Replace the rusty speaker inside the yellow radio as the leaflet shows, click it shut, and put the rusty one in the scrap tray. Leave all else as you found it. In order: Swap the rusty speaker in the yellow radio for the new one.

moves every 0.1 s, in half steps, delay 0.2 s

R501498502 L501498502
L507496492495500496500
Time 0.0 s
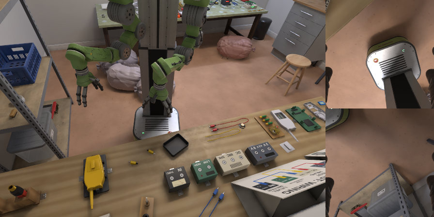C547 R406671430502600496463497407126t518426647i518574647m482574647r482426647e442636494 L500675412494600497407496536126t518574647i518426647m482426647r482574647e535633481

L514492478489498491500
L521484457478498484500
L528474437470498475500
L535458425460496469500
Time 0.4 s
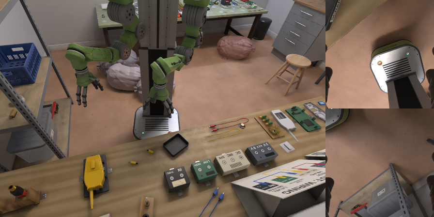C547 R406671430502600496463497407126t518426647i518574647m482574647r482426647e442636494 L502673406501599488407505536126t518574647i518426647m482426647r482574647e534633480

L537444419454496467500
L534430421452496465500
L532420425452496465500
L527410431454496467500
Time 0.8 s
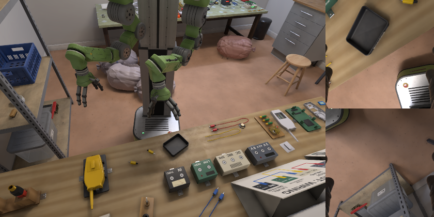C547 R406671430502600496463497407126t518426647i518574647m482574647r482426647e442636494 L510662389524589461411536527126t518574647i518426647m482426647r482574647e531633477

L521404440455496469500
L515404449456498470500
L511408460460498472500
L507420472467498479500
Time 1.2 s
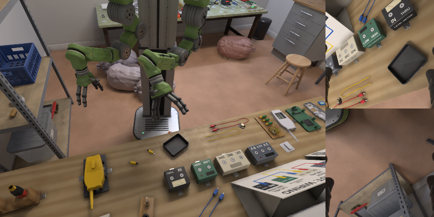C547 R406671430502600496463497407126t518426647i518574647m482574647r482426647e442636494 L515643375543565437421561509126t518574647i518426647m482426647r482574647e526631475

L504440482477500485500
L504466492486500491500
L502486499
L501496502
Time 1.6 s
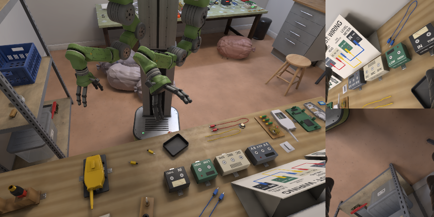C547 R406671430502600496463497407126t518426647i518574647m482574647r482426647e442636494 L516629370550547428429571497126t518574647i518426647m482426647r482574647e524631474

hold
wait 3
L505498504
hold
hold
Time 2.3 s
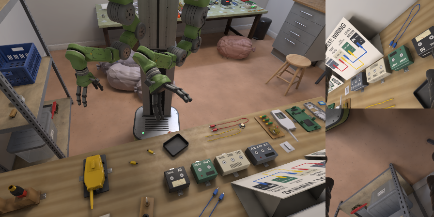C547 R406671430502600496463497407126t518426647i518574647m482574647r482426647e442636494 L516629370550547427430571497126t518574647i518426647m482426647r482574647e524631474

L504496502
L517492500498496497500
L535484497495494496500
L558476495492488493500
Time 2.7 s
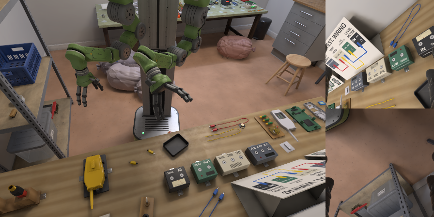C547 R406671430502600496463497407126t518426647i518574647m482574647r482426647e442636494 L517628370551546427430571496126t518574647i518426647m482426647r482574647e525631474

L579466492489484488500
L592460494489480485500
L600456499488478484500
L596458502488480484500
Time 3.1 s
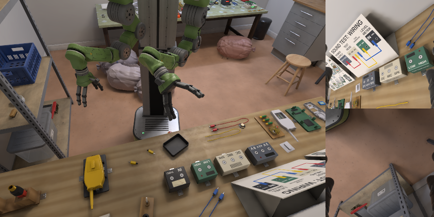C547 R406671430502600496463497407126t518426647i518574647m482574647r482426647e442636494 L533621368562537431437576484126t518574647i518426647m482426647r482574647e528631473

L585462505491482484500
L566468506493484488500
L548478507494490492500
L524488505496494495500
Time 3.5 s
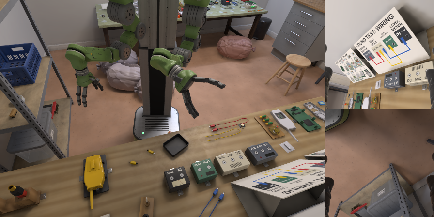C547 R406671430502600496463497407126t518426647i518574647m482574647r482426647e442636494 L551613368574526438448580471126t518574647i518426647m482426647r482574647e532631471

hold
hold
hold
hold
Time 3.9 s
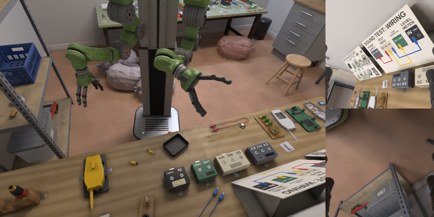C547 R406671430502600496463497407126t518426647i518574647m482574647r482426647e442636494 L554612369576523439450581469126t518574647i518426647m482426647r482574647e532631471

L502498503
R502498499500494503500t500505500i500495500m500495500r500505500 L510492503494498502500t500494500i500506500m500506500r500494500
R502498493499480506500t500511500i500489500m500489500r500511500 L518482501481494504500t500489500i500511500m500511500r500489500
R503496483499462508500t500511500i500489500m500489500r500511500e496506488 L533466501465490506500t500489500i500511500m500511500r500489500e502502496
R503494473499444513500t500509499i500489499m500489499r500511499 L548448502449486508500t500491500i500511500m500511500r500489500
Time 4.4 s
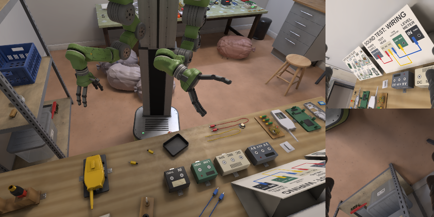C547 R406671429501600496467496406125t518430647i518570647m482570647r482430647e442636494 L555611369577522439450579465124t518570647i518430647m482430647r482570647e533632471

R505490462499430518500t500506500i500489500m500489500r500511500e496506478 L560434504433484509500t500494500i500511500m500511500r500489500e508504497
R510488456501420522500t500505500i500489500m500489500r500511500 L562426504423486509500t500495500i500511500m500511500r500489500
R512486452502414523500t500506500i500489500m500489500r500511500 L559424506420492509500t500495500i500511500m500511500r500489500
R515484449502414523500t500507500i500496500m500496500r500504500 L553424508421498508500t500493500i500511500m500511500r500489500
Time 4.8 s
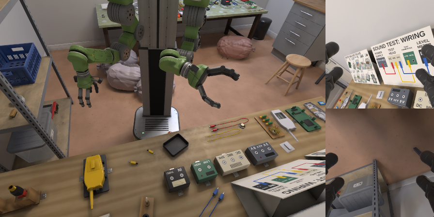C547 R407670422493600494510495401098t518442647i518555647m482555647r482445647e441637490 L565599369582502443451555432098t518558647i518445647m482445647r482555647e535633470

R518484447500414524500t500508500i500496500m500496500r500504500 L547428510422504505500t500492500i500511500m500511500r500489500
R521484447502414526500t500503500i500499500m500499500r500501500 L543430511425510503500t500492500i500511500m500511500r500489500
R526484444504416526500t500507501i500482499m500482499r500518499 L537434510430516502500t500491500i500512500m500512500r500488500
R530482443504416526500t500499500i500498500m500498500r500502500 L531436509433522499500t500491500i500512500m500512500r500488500
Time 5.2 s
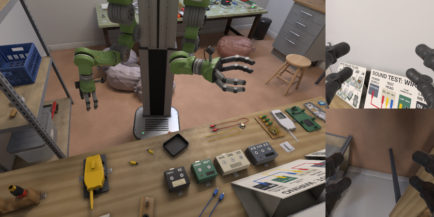C547 R409667411481597488568504427082t518450647i518548647m482548647r482452647e443636486 L576583370583476449449507414076t518549647i518458647m482458647r482542647e539636467

R533482444504416526500t500501500i500499500m500499500r500501500 L528440507437526499500t500491500i500512500m500512500r500488500
R539482445504416529500t500501499i500507500m500507500r500493500 L525446504442530495500t500490500i500513500m500513500r500487500
R544482445505416531500 L528452497452536493500t500488500i500511500m500511500r500489500
R550482446506418532500t500502500 L530458490463540487500t500488500i500506500m500506500r500494500
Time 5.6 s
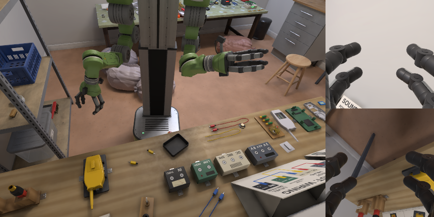C547 R416663398473593477595523481075t518452647i518542647m482542647r482458647e445635482 L582569372575453453436468430050t518538647i518472647m482472647r482528647e543640465

R556482447505418534500 L540478476484540482500t500487500i500503500m500503500r500497500
R560486449506418535500 L553506461511536475500t500495498i500508497m500508497r500492497
R563486451505420538500 L565542457533528471500t500485494i500524490m500524490r500476490
R569484452505420538500e518518484 L572572460549514469500t500497499i500503499m500503499r500497499
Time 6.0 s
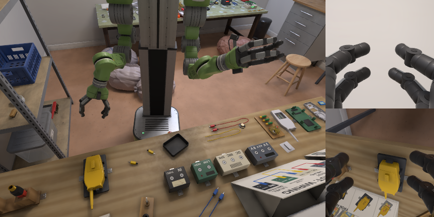C547 R427660385469588463581545539075t518454647i518545647m482545647r482455647e448634480 L589562367555437446417464457026t518523647i518480647m482480647r482520647e551643467

R574486456505420538500e518514487 L573592471558504470500t500490498i500509497m500509497r500491497e521486529
R577488459505420541500 L570600484557500473500t500504503i500487505m500488504r500512504
R570494467504432536500 L561600492554500476500
R554492478500450527500 L545572507537500486500
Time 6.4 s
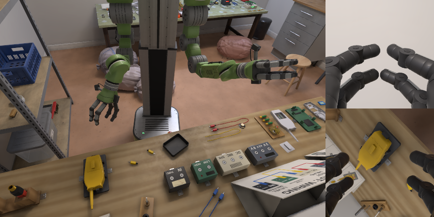C547 R442657375470581450530558575075t518454647i518545647m482545647r482455647e452636477 L602576358539450423409495458005t518513644i518493643m482493643r482508643e558639475

R539494489500464520500 L526548508524500492500i500495501e502460523
R533498491500468517500 L521542505521500495500e504490509
R533498488500468517500 L524548502524498495500e505498506
R548496485499460523500 L536568509531498495500e507500512
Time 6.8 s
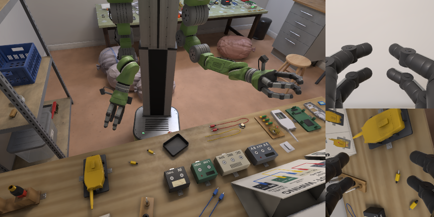C547 R453655370474576441490559580075t518454647i518545647m482545647r482455647e454636477 L611591358534466412410515459021t518519646i518482647m482482646r482518646e558629482

R574494483500444534500 L547590520538498495500e509508516
R594494483499430546500 L552602531540500498500e510516517
R604494486497426550500e511504502 L553606538541500505500e511526515
R605494491494426549500e519500506 L549602543539498509500
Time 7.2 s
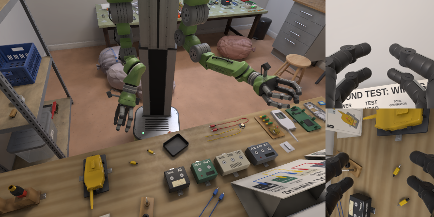C547 R466655366480571433451552570075t518454647i518545647m482545647r482455647e457636477 L619608360534486407411528463022t518519646i518481647m482482646r482519646e560631485

R608496496492426550500 L545602549537498513500
R606498502491430549500 L540600555533496518500
R600500509490436547500 L538600562532492524500
R584496510488446538500 L534594567530488528500
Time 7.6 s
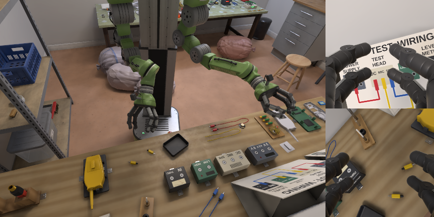C547 R490654363494563423408526529075t518454647i518546647m482545647r482455647e461636479 L630631370534514407409530471022t518519646i518481647m482481646r482519646e561633489

R563498508490460527500 L533594572528486534500
R538498507493476515500 L530586572524482537500
R515498504498490507500 L525578571520478535500
L519562560517480530500
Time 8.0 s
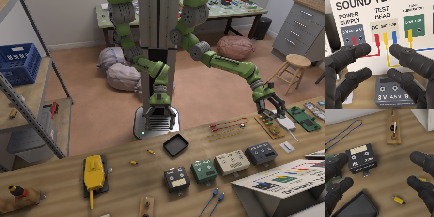C547 R506653365505558419400501494075t518454647i518546647m482545647r482455647e464636480 L637653384536541416407515468022t518519646i518481647m482481646r482519646e561632493

L511542546512484523500
L507522530508488514500
L502510513
L500500503
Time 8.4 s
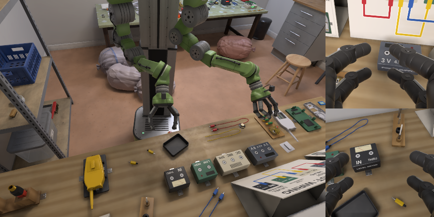C547 R508653365506558418400499492075t518454647i518546647m482545647r482455647e464636480 L641665396536556426410500456022t518519646i518481647m482481646r482519646e561632494

hold
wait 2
R498498504 L497496502
R496496505 L494496502
hold
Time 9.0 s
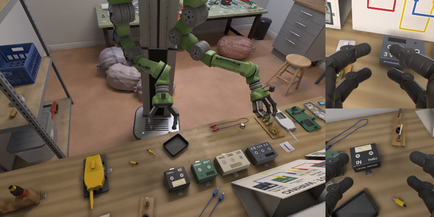C547 R508653365506558418400500492075t518454647i518546647m482545647r482455647e464636480 L641666397537557427411500455022t518519646i518481647m482481646r482519646e561632494

L496496501
L498496501
hold
hold
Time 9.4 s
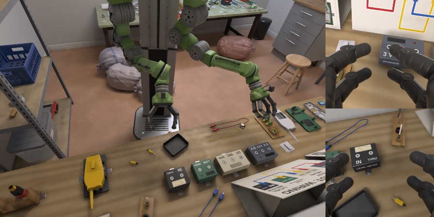C547 R507653365506558418400500492075t518454647i518546647m482545647r482455647e464636480 L641666396537557427411500455022t518519646i518481647m482481646r482519646e560632494

B501494505
B505481515
B509466527
B512454536
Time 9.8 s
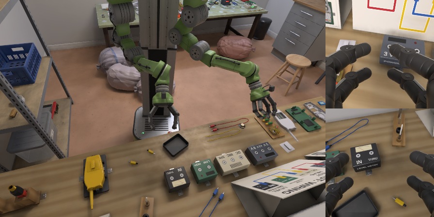C547 R509653365508557418400499490075t518454647i518546647m482545647r482455647e461636478 L641666399538557427412499453022t518519646i518481647m482481646r482519646e558632495

B514446542
B515444544
B514448541
B511457534
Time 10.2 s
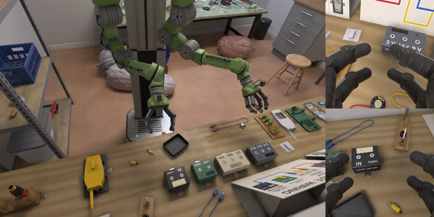C547 R503653360517557420402500479075t518454647i518546647m482545647r482455647e446636468 L632665409547557432418500443022t518519646i518481647m482481646r482519646e540632496

B507470524
B503486512
hold
hold
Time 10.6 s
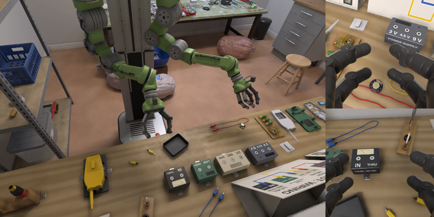C547 R502653357524558422404500471075t518454647i518546647m482545647r482455647e437636461 L626665416552557436422500437022t518519646i518481647m482481646r482519646e529632495

R502498503
hold
hold
hold
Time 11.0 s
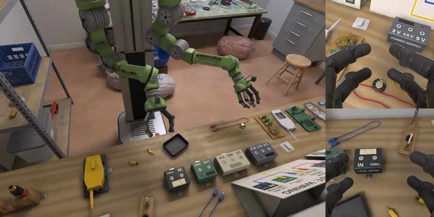C547 R504653358523557421404499471075t518454647i518546647m482545647r482455647e437636461 L629666417551557436422500437022t518519646i518481647m482481646r482519646e529632495

hold
hold
R500498503
R498504501e500506500 L498504501e500506500
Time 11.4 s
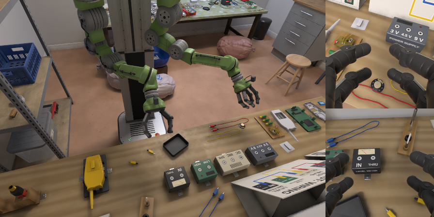C547 R503653358523558422404500471075t518454647i518546647m482545647r482455647e437636461 L628666416551557436422500437022t518519646i518481647m482481646r482519646e529632495

R496518501e502520499 L496516501e500520500
R496534501e500536500 L496532501e500536500
R498546501e500544500 L498546501e502544499
R498554501e500546500 L498552501e502546499
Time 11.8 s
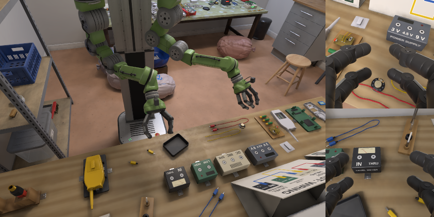C547 R503657358523558422404500471075t518454647i518546647m482545647r482455647e437640461 L628670416551557436422500437022t518519646i518481647m482481646r482519646e529636495

R498550501e500546500 L498548501e500546500
R497544502e500546500 L497544502e500546500
R497540502e502544499 L497540502e500544500
R497542502e502544499 L498540501e502544499
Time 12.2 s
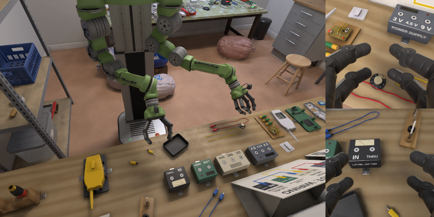C547 R503668358523558422404500472075t518454647i518546647m482545647r482455647e437650461 L628681416551557436422500437022t518519646i518481647m482481646r482519646e529646495

R498542501e502544499 L498542501e502544499
R498538501e502542499 L498538501e500544500
R498524501e503536498 L498524501e500536500
R498510501 L498508501
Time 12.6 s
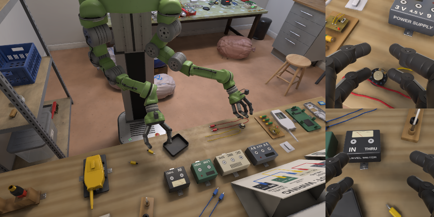C547 R503677358523558422404500471075t518454647i518546647m482545647r482455647e437660461 L628690416551557436422500437022t518519646i518481647m482481646r482519646e529655495

hold
hold
hold
hold
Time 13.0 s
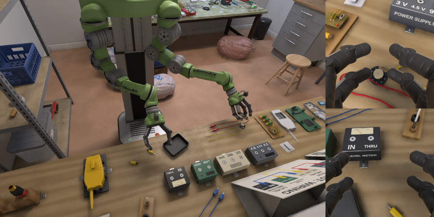C547 R504679358523557422404500471075t518454647i518546647m482545647r482455647e437662461 L628691416551557436422500437022t518519646i518481647m482481646r482519646e529657495

Re500498500 L502514496e506514495
L507528490
L511538487500502500500
L511538487
L507534492
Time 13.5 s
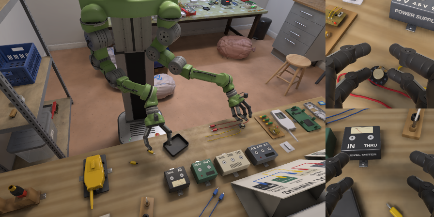C547 R503679358523558422404500471075t518454647i518546647m482545647r482455647e437662461 L629695414551557436422500437022t518519646i518481647m482481646r482519646e531660494

R497498502 L502524499
L498518501
L498516501
L498516501
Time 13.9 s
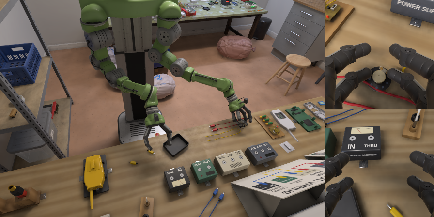C547 R504679358523558422404500471075t518454647i518546647m482545647r482455647e437662461 L631702413551557436422500438022t518519646i518481647m482481646r482519646e532662493

L497514502
L497510502
Lm500499501
Lr500500501
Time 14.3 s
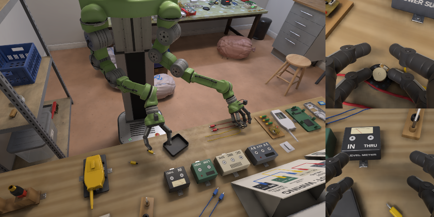C547 R503679358523557422404500471075t518454647i518546647m482545647r482455647e437662461 L631704413551557435422500438022t518519646i518481647m482482646r482519646e533663493

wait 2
L497504502
L497498502
Lm500499501
L498498501
hold
